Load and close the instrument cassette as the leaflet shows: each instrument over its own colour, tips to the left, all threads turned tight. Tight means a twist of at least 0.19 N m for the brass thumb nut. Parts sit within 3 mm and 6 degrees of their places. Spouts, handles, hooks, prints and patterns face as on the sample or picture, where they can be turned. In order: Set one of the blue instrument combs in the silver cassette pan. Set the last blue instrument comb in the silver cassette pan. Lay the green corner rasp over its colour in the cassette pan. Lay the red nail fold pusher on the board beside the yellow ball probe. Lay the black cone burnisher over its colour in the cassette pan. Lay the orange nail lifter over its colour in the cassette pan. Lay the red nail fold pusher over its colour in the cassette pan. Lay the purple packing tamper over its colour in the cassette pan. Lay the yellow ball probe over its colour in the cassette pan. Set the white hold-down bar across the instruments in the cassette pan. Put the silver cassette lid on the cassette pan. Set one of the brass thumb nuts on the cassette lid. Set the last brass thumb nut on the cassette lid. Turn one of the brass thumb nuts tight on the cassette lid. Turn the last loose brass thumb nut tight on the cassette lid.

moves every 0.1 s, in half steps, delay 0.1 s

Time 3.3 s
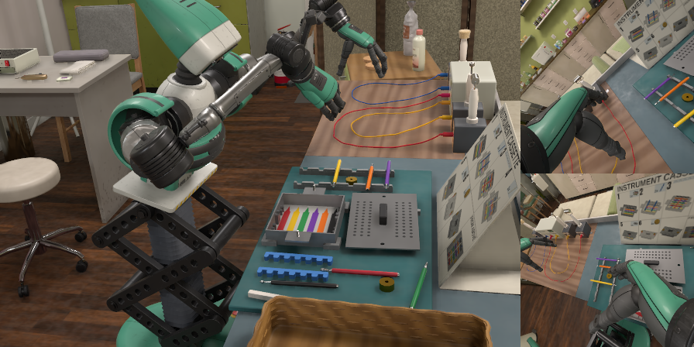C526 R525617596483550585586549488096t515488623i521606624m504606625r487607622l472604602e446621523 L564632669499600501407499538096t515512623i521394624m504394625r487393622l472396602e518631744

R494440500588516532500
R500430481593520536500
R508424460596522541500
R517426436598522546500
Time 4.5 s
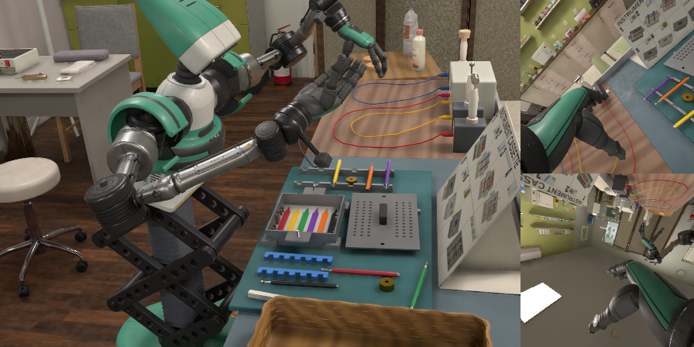C526 R541590540561421500543533584096t515488623i521606624m504606625r487607622l472604602e421642518 L564632669499600500407499538096t515512623i521394624m504394625r487393622l472396602e518631744

R517622340615528569500
R516640361615530571500
R515634395601532568500
R511618428586532561500
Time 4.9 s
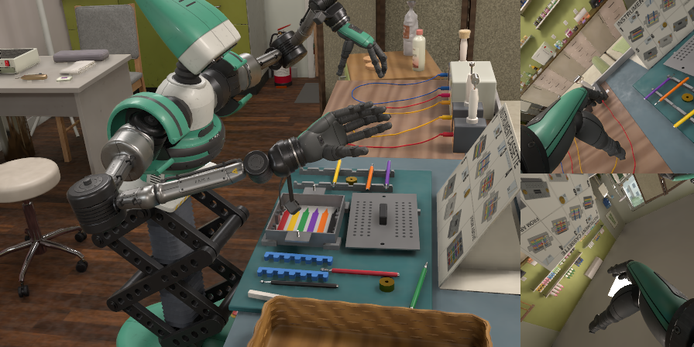C526 R546617508581481445554487583096t515488623i521606624m504606625r487607622l472604602e411642519 L564632669499600501407499538096t515512623i521394624m504394625r487393622l472396602e518631744

R505602451574532554500
R496592464566534552500
R487582472559536549500
R479570475551534548500
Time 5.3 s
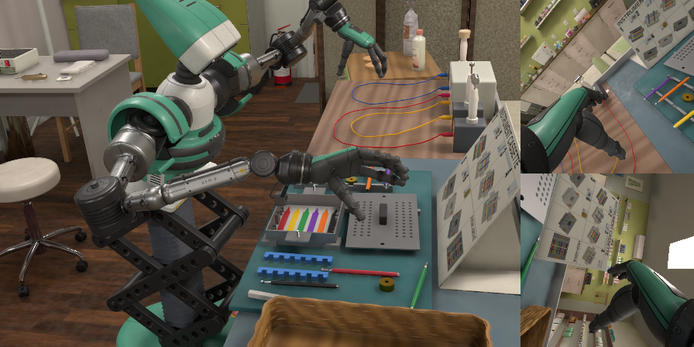C526 R546640498563541434577476558096t515488623i521606624m504606625r487607622l472604602e415643518 L564632669499600501407499538096t515512623i521394624m504394625r487393622l472396602e518631744

R473556480542532549500
R469544487536528549500
R466534494531524549500e549492499
R463524504527518548500
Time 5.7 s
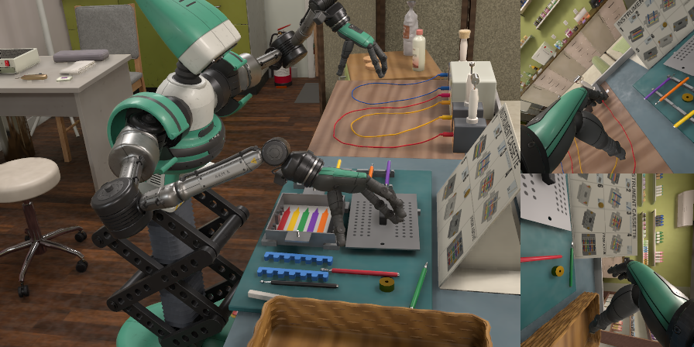C526 R539653495530575441593491535096t515488623i521606624m504606625r487607622l472604602e423645518 L564632669499600501407499538096t515512623i521394624m504394625r487393622l472396602e518631744

R457514512525512549500
R449508522526504552500
R442504530528488553500e537478503
R438500537529470549500e523472502
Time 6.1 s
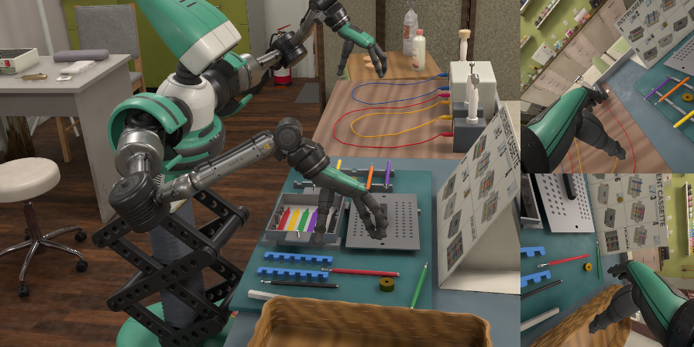C526 R529657498498590455594518530096t515488623i521606624m504606625r487607622l472604602e432643518 L564632669499600501407499538096t515512623i521394624m504394625r487393622l472396602e518631744

R440494536530456541500e516474502
R445488534530448528500e508476501
R453484530530448517500e504478499
R459480526528450510500e500482500
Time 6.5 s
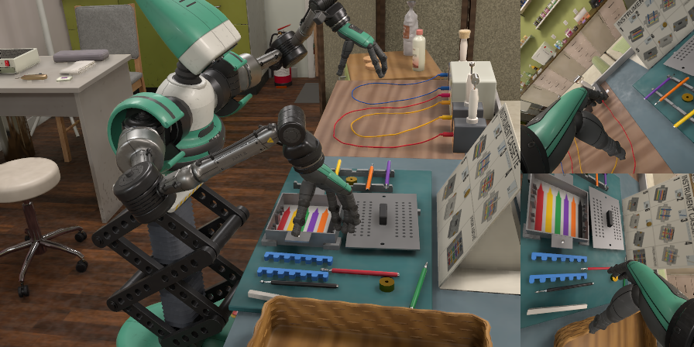C526 R517656506486595471573530561096t515488623i521606624m504606625r487607622l472604602e436638518 L564632669499600501407499538096t515512623i521394624m504394625r487393622l472396602e518631744

R463478521526454505500e496484501
R468476518525458501500e496484501
R471476515525462496500e498486499
R474476514523466495500e500490500
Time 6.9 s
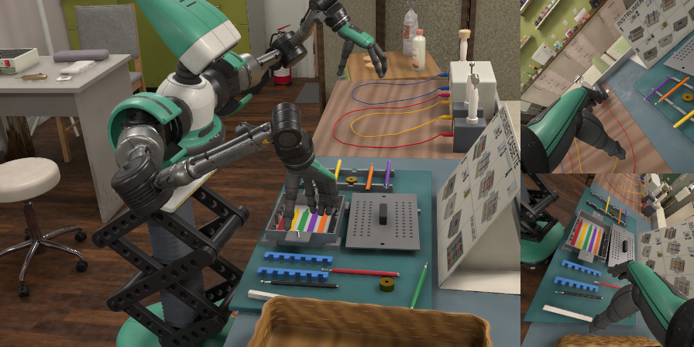C526 R510651511491598484549518585096t515488623i521606624m504606625r487607622l472604602e435634518 L564632669499600501407499538096t515512623i521394624m504394625r487393622l472396602e518631744

R477478511519470494500e496492501
R482480508515476493500e498490499
R485484507513480494500e498492499
R487484506510484495500e500494500
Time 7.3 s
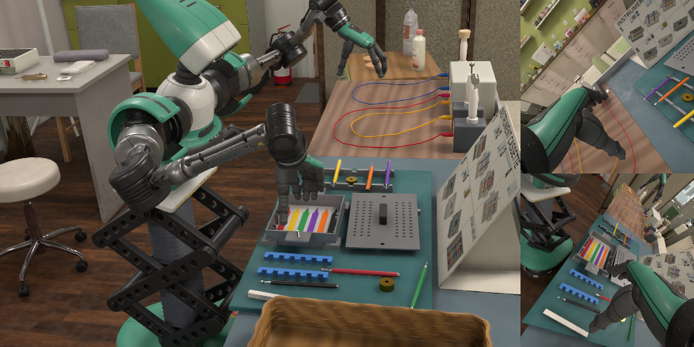C526 R506647513498600495531505595096t515488623i521606624m504606625r487607622l472604602e434632518 L564632669499600501407499538096t515512623i521394624m504394625r487393622l472396602e518631744

R490490503508488496500e500496500
R495492502
R497498501503498499500
hold
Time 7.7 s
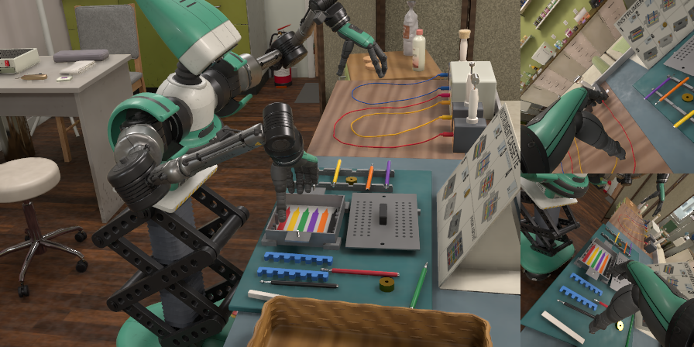C526 R505645514500600500525500597096t515488623i521606624m504606625r487607622l472604602e434631518 L564632669499600501407499538096t515512623i521394624m504394625r487393622l472396602e518631744

R500500500
hold
hold
hold
hold
R498498499
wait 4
Ri501500500r500495501
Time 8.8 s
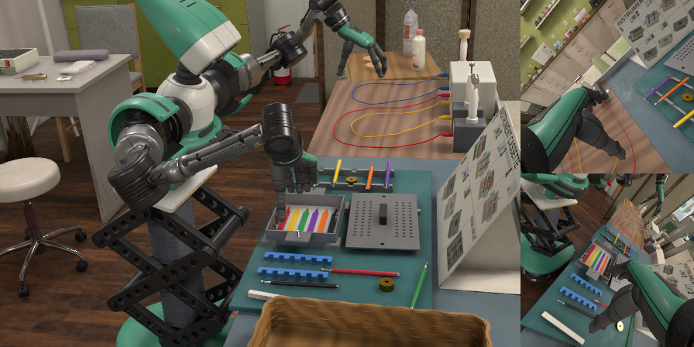C526 R505645514500600500524500597096t515488623i521606624m504606625r487607622l472604602e434631518 L564632669499600501407499538096t515512623i521394624m504394625r487393622l472396602e518631744

Rm501500500r500472499l501485506
Ri502500500m502500500r501440477l505454502
Rr502442452l507437477
Rr505467448l506454454
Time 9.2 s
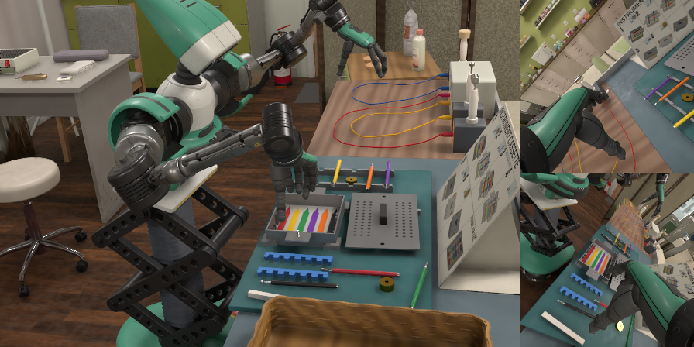C526 R505645514500600500524500597096t515488623i523605624m505606625r486558610l473571608e434631518 L564632669499600501407499538096t515512623i521394624m504394625r487393622l472396602e518631744

Rr503493468l504482458
Rr500500489
Rr500500497l501500496
R499502502496500501500t500504501i501493501m500496500l500501497 L500498500
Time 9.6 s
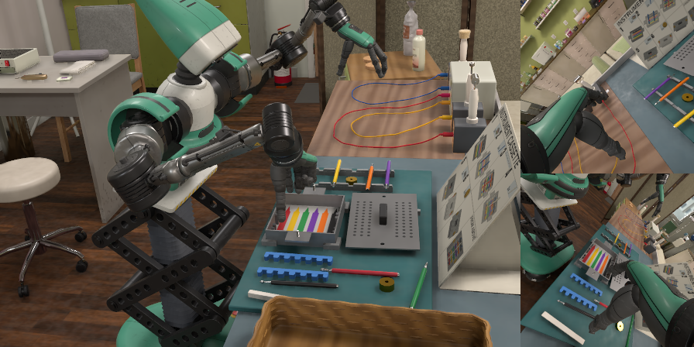C526 R505645514500600500524500597096t515488623i523606624m506606625r491540567l478539562e434631518 L564632669499600501407499538096t515512623i521394624m504394625r487393622l472396602e518631744

R503508503489498502500t500510501i501487501m500490500 L500494500
R507520505482498504500t500511501i500486501m500488500 L500486500
R509538505479498505500t500513500i500488500m500488500 L497478501
R505556504482498504500t500512500i500489500m500488500 L497472501
